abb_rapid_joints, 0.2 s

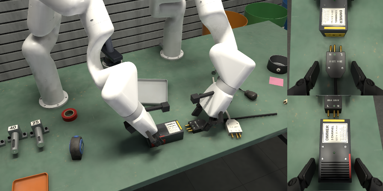R joints 52 22 -29 130 77 32 -116, 503 -96 39, 14 47 -87, 96 -27 1, 89. L joints 28 32 -13 109 50 51 -125, 551 90 41, -13 -48 -87, -96 27 0, 75. Camera 1045 -472 774, -65 40 -64, 55 84 -3
T_ROB_R: MoveAbsJ [52.3,22.1,-29.1,130.1,77.4,32.4,-116.2], vmax, fine, tool0;
T_ROB_R: g_MoveTo 88.9;
T_ROB_L: MoveAbsJ [28.2,31.8,-12.9,109.2,50.2,51.1,-124.9], vmax, fine, tool0;
T_ROB_L: g_MoveTo 75.3;

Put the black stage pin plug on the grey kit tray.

T_ROB_R: MoveAbsJ [52.8,21.4,-29.3,129.9,75.8,32.3,-114.2], vmax, fine, tool0;
T_ROB_L: MoveAbsJ [27.5,27.4,-14.5,109.6,47.1,54.4,-121.9], vmax, fine, tool0;
